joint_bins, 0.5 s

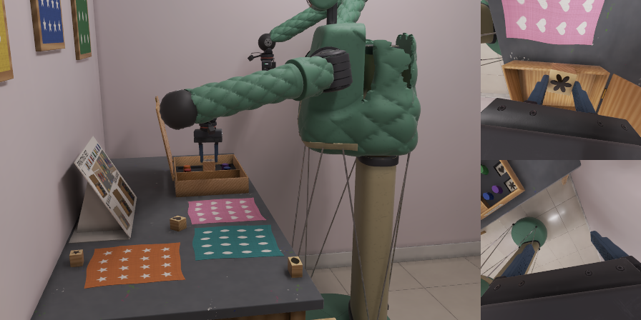R joints 36 136 -50 140 113 -61 11, 322 -587 393, 0 0 -100, 0 -100 0, 110. L joints 80 35 -99 128 -105 84 9, 530 24 154, -1 1 -100, 100 8 -1, 46. Torso joints 746. Base. Camera 223 1929 635, 9 -97 -24, -100 -9 -1

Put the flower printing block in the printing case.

128 128 128 129 128 128 128 255 123 78 133 104 129 136 166 87 128 128 128 128
